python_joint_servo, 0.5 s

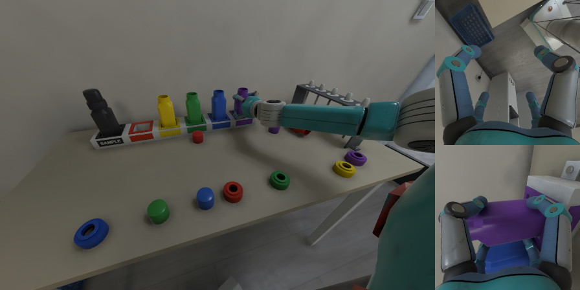R joints 10 42 -24 85 -37 -36 -48, 568 -488 92, 91 -33 -25, 6 71 -70, 79, tips 0 -47 123, 45 0 123, 0 45 124, -44 0 124. L joints 94 89 -84 128 -73 83 -34, 349 327 326, -1 1 -100, 0 -100 -1, 100, tips 0 57 123, 57 0 123, 0 -57 123, -57 0 123. Torso joints 493. Base. Head -36 38. Camera 146 -51 339, 64 -46 -62, -59 -81 0
right.servo_j([0.177, 0.738, -0.413, 1.485, -0.644, -0.627, -0.840])
right.gripper.move(0.079)
right.move_thumb(0.000, -0.047, 0.123)
right.move_index(0.045, 0.000, 0.123)
right.move_middle(0.000, 0.045, 0.124)
right.move_ring(-0.044, 0.000, 0.124)
left.servo_j([1.649, 1.559, -1.461, 2.225, -1.280, 1.456, -0.592])
left.gripper.move(0.100)
left.move_thumb(0.000, 0.057, 0.123)
left.move_index(0.057, 0.000, 0.123)
left.move_middle(0.000, -0.057, 0.123)
left.move_ring(-0.057, 0.000, 0.123)
torso.move(0.493)
base.move(0.000, 0.000, 0.000)
head.move(-0.627, 0.664)

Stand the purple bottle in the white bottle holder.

right.servo_j([0.177, 0.736, -0.412, 1.483, -0.648, -0.626, -0.838])
right.gripper.move(0.087)
right.move_thumb(0.000, -0.050, 0.123)
right.move_index(0.050, 0.000, 0.123)
right.move_middle(0.000, 0.050, 0.123)
right.move_ring(-0.050, 0.000, 0.124)
head.move(-0.626, 0.661)
